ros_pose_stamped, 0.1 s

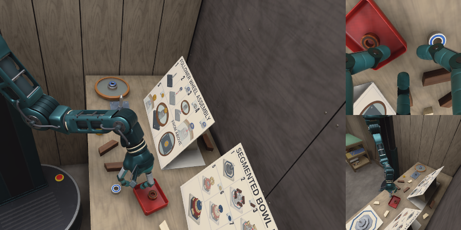R 474 320 90, 1 0 -100, -95 -31 -1, 41, tips 0 -29 152, 25 14 153, -25 15 153. Base. Camera 868 11 876, -52 53 -67, 58 80 18
pose: {position: {x: 0.4740, y: 0.3202, z: 0.0896}, orientation: {x: -0.810, y: 0.586, z: -0.004, w: 0.005}}
gripper: {position: 0.0412}
thumb: {thumb_x: 0.0000, thumb_y: -0.0287, thumb_z: 0.1522}
index: {index_x: 0.0251, index_y: 0.0145, index_z: 0.1526}
middle: {middle_x: -0.0251, middle_y: 0.0145, middle_z: 0.1526}
base: {forward: 0.0000, left: 0.0000, turn_left: 0.000}

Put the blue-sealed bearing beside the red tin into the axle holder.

pose: {position: {x: 0.4451, y: 0.2854, z: 0.0875}, orientation: {x: -0.788, y: 0.615, z: -0.001, w: 0.001}}
gripper: {position: 0.0411}
thumb: {thumb_x: 0.0000, thumb_y: -0.0288, thumb_z: 0.1527}
index: {index_x: 0.0243, index_y: 0.0141, index_z: 0.1524}
middle: {middle_x: -0.0243, middle_y: 0.0141, middle_z: 0.1523}
